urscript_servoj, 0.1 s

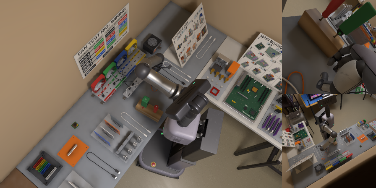R joints 110 5 -55 115 -107 85 -7, 266 -327 916, -8 2 -100, 15 99 0, 9, tips 14 25 91, 15 55 92, 5 37 62, -8 34 56. Torso joints 827. Base. Camera 221 376 2443, 7 -36 -93, -95 -30 5
servoj([1.9180, 0.0913, -0.9679, 2.0068, -1.8703, 1.4908, -0.1210])
rq_move(228)
set_thumb([0.014, 0.025, 0.091])
set_index([0.015, 0.055, 0.092])
set_middle([0.005, 0.037, 0.062])
set_ring([-0.008, 0.034, 0.056])
set_torso([0.827])
set_base([0.000, 0.000, 0.0000])

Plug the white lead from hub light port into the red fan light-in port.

servoj([1.7712, 0.1289, -1.0080, 1.9543, -2.0517, 1.5036, -0.0904])
set_index([0.014, 0.054, 0.092])
set_base([0.000, 0.000, 0.0001])
